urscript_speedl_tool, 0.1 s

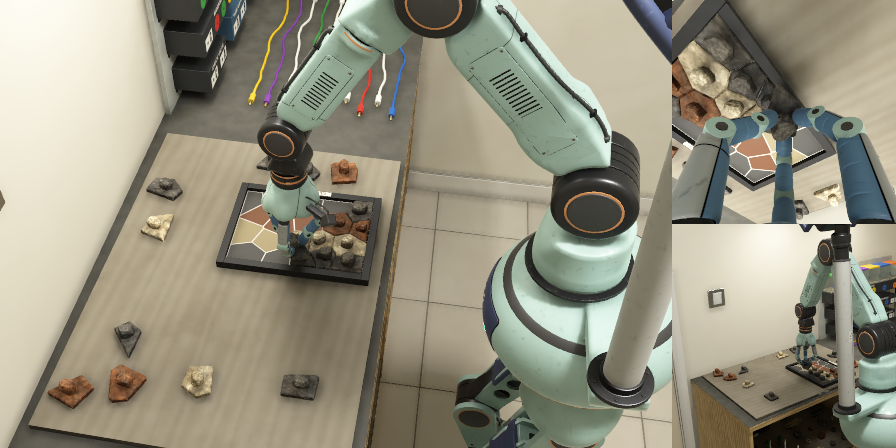R -65 1054 938, 1 100 -1, -96 1 -26, 20, tips 0 -15 146, 16 10 146, -17 10 146. Base. Camera 1145, 1 73 68, 100 -1 0

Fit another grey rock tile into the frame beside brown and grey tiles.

speedl(in_tool([-0.166, -0.230, 0.004, 0.01, 0.03, -1.75]), a=5)
rq_move(246)
set_thumb([0.000, 0.000, 0.000])
set_index([0.000, 0.000, 0.000])
set_middle([0.000, 0.000, 0.000])
set_base([0.000, 0.000, 0.00])
